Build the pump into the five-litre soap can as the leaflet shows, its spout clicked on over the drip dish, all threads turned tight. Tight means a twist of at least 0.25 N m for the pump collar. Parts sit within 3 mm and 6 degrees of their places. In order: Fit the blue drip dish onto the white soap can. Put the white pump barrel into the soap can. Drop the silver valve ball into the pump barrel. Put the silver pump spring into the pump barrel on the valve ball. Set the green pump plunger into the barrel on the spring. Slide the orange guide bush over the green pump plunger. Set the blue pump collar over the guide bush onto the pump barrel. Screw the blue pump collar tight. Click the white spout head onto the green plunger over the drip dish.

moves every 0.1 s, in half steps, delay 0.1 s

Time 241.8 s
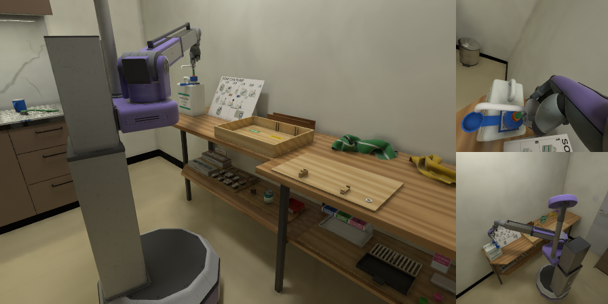C522 R435532733497600497484503599016t516531621i522564623m504560621r492529564l483531557e441485683

R500518498t506542475i498474490m501483491
R500522498t507546470i496472488m500480488
R500524498t507547468i498471487m498478487
R500522498t507548466i500473489
Rt507548467i496475490
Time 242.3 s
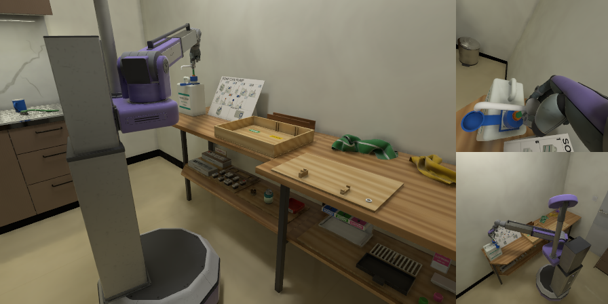C522 R435533733498600497484503599014t516531620i524561622m506559620r492529564l483531557e441487683

hold
R500520498
hold
R500516500t506542474i495478492m500482491l500501500
R500512500t504536481i496482494m500486494r500499498l500500499
R502506500t503529487i498485496m501490496r500499497l500500498
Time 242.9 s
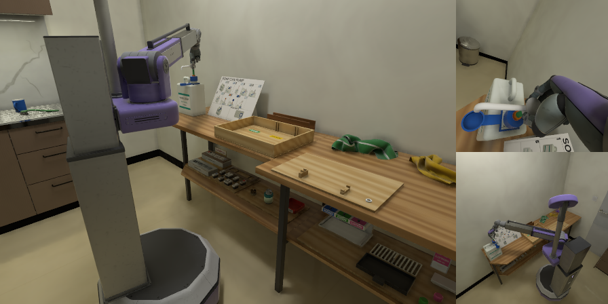C522 R435533733498600497484503599014t516532620i523563622m504559620r492529564l483531556e440487684

R502502500t502521492i501489497m502494498
R502500500t500513497i500493499m501497500
R500502498500500502500t499510498i499495499m501499500r499500500l501500501
Rt500509498i499496499m500499500
Rt500508498i499496499m500499500l501500502
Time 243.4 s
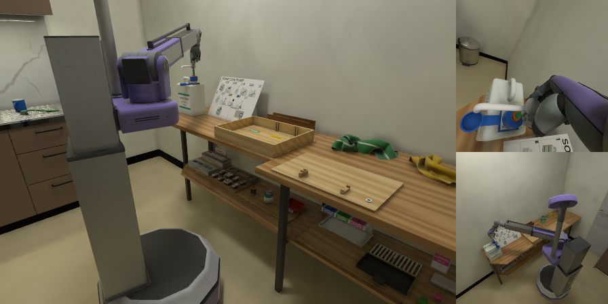C522 R435533734498600496484503599018t516530621i524565623m506560621r492528562l483531554e441486684

Rt501507499i499497500m500499500r500501501l501500503
Rt501505499i499498500m500501500l501500503
Rr500501502l501500504
Rt501505499r499501502l501500504
Rr499500502l501500504
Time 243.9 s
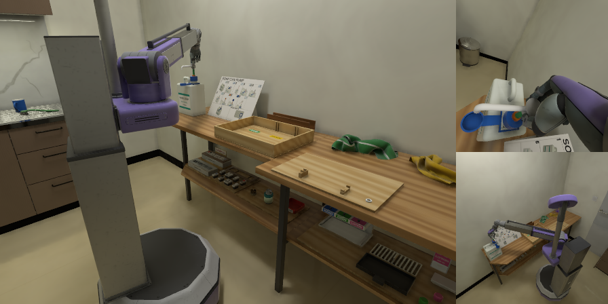C522 R435533733497600496484503599019t516530621i523566623m506562622r492529565l483531558e441486684

Rt502504499r499500501
Ri500498499r500500501l500501503
hold
hold
Rm500499500l501500502
R502498498500498500500t500508498i500497500m500497499
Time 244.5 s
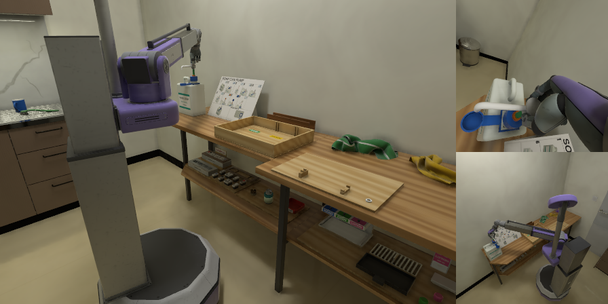C522 R435533733497600496484503599019t517530621i523565622m506562622r492529569l482531562e441487684

R502498500498494502500t501511497i499495500m500495499r500500497l501500499
R502498500498494502500i499495499m500495498r500499496l501500497
R502500500500496502500t501508498i499496499m500498499l501500497
Rt500509497r500500496l501500498
Rt500511497i500496499m500498499l501500498
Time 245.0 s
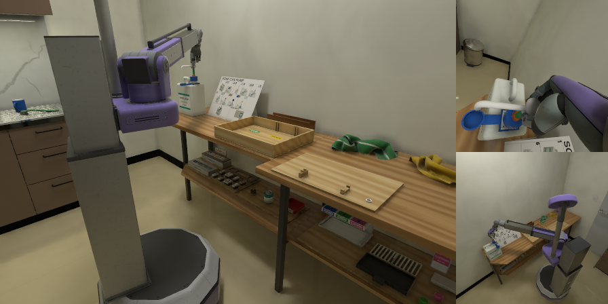C522 R435533734496600495480504598018t518530622i523565623m506561621r492529566l483531559e442486685

Rt500512496m500497498r499500497
hold
Ri499496499m500497499
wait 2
R502498498500496500500
R502498498500492502500
R502498498500492502500
hold
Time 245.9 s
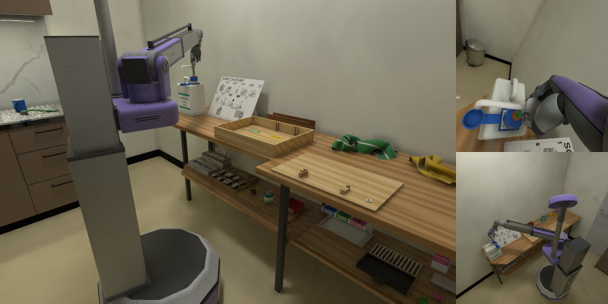C522 R435533734496600495478504597017t518531621i523565622m506561621r492529564l483531557e443486685

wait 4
Rt500506499i500498500m500498500r500500499l501500500
Rt500499500i500499500m500499500r500499500l501500500
Ri500501500m500501500r499500500l500500501
Rr500501500l500500501
Rt500500499i500501500m500502500r500501500l501500500
Rt500499500i500501500m500502500l501500500
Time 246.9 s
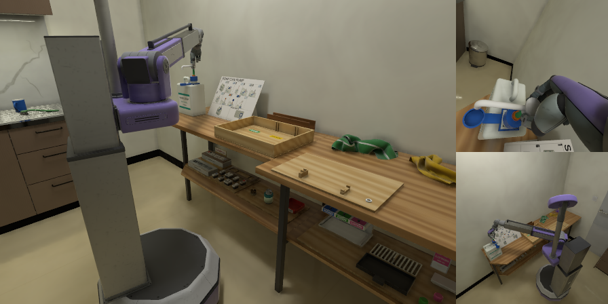C522 R435533734496600495476504597020t518529621i523566623m506562621r492529565l482531557e444486685

Rt499495500i500505500m500506500
R500498498t498490500i500509500m500511500r499501506l500500502
Rt497488500i500512500m500514501l500501508
Ri500509500m500511501l500500506
Rt499495501r500501507l500500505
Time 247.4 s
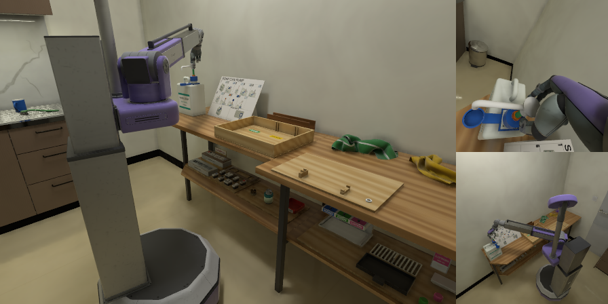C522 R435533734496600495476504597043t516518621i523577623m506575622r491530570l483531561e444487685

Rr500501507l500500505
Rm500501500r500501504l500500505
Rt499500500r500501502l500502506
Rr500501501
Rl500501502
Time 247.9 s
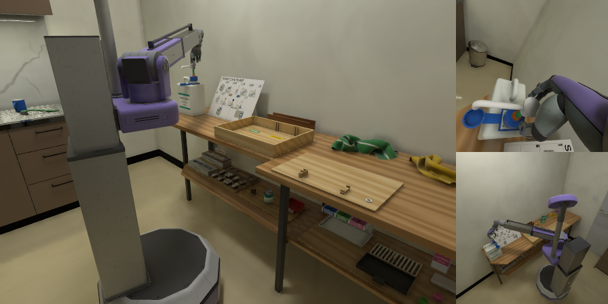C522 R435533734496600495476504597050t515515622i523580623m506579623r491531577l482531569e444487685

Rl500501501
hold
R500494498
R500488498l500500501
R500472498
R502452498
R502428492t500497500i500503500m500504500
R502406484t500493500i500507500m500508500
